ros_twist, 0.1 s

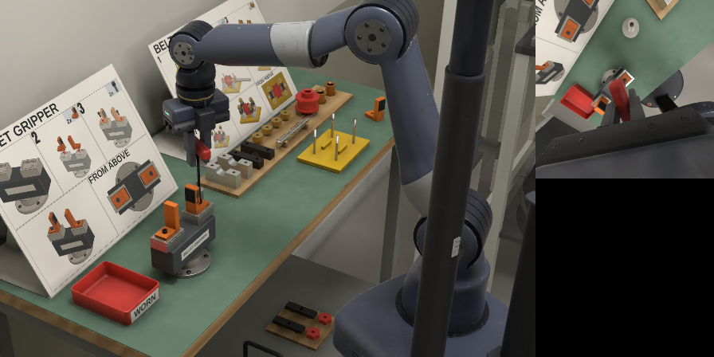R 461 261 1107, 1 0 -100, -6 -100 0, 17. Base. Camera -770 936 1934, 70 -47 -53, -56 -83 1

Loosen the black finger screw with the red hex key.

twist: {linear: {x: 0.001, y: 0.007, z: 0.001}, angular: {x: 0.02, y: 0.01, z: 0.04}}
gripper: {position: 0.000}
cmd_vel: {linear: {x: 0.000, y: 0.000}, angular: {z: 0.00}}
